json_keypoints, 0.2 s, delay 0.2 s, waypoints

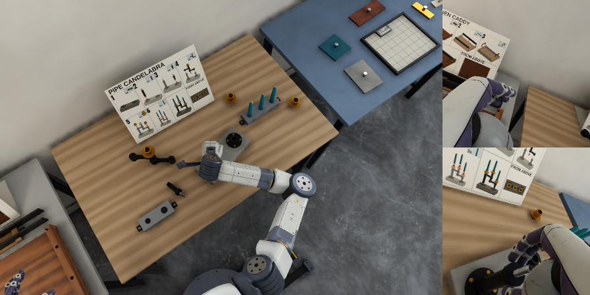R 532 -346 172, 0 0 -100, 80 -59 0, 31, tips 13 23 124, 23 69 125, 6 68 125, -9 41 57, -22 40 52. L 459 342 349, 39 -76 -52, -89 -45 0, 96, tips 15 12 123, 21 -106 124, 4 -106 125, -13 -107 122, -28 -104 102. Base. Camera 138 -144 1435, 30 -20 -93, -59 -81 -2
{"right": {"points": [531.7, -346.4, 291.6, 511.3, -331.0, 171.7, 552.1, -361.1, 171.6], "thumb": [13.0, 23.1, 124.0], "index": [23.5, 69.3, 124.9], "middle": [5.9, 68.3, 124.6], "ring": [-9.2, 40.7, 56.7], "little": [-21.9, 40.5, 52.1]}, "left": {"points": [413.2, 433.5, 411.8, 407.8, 316.0, 349.0, 511.1, 368.7, 348.8], "thumb": [15.0, 12.0, 123.1], "index": [21.1, -105.7, 124.2], "middle": [4.0, -106.2, 125.3], "ring": [-12.6, -106.9, 121.5], "little": [-28.1, -104.4, 102.2]}, "base": [0.0, 0.0, 0.000]}

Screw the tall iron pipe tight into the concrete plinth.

{"right": {"points": [532.1, -346.8, 292.0, 504.0, -352.8, 172.2, 559.0, -341.0, 171.9], "thumb": [14.3, 20.5, 123.9], "index": [23.5, 71.6, 124.9], "middle": [5.9, 71.8, 124.5], "ring": [-9.6, 40.1, 60.2], "little": [-22.0, 40.5, 54.1]}, "left": {"points": [412.5, 432.9, 412.7, 407.1, 315.5, 349.9, 510.5, 368.1, 349.8]}, "base": [0.1, 0.0, 0.000]}
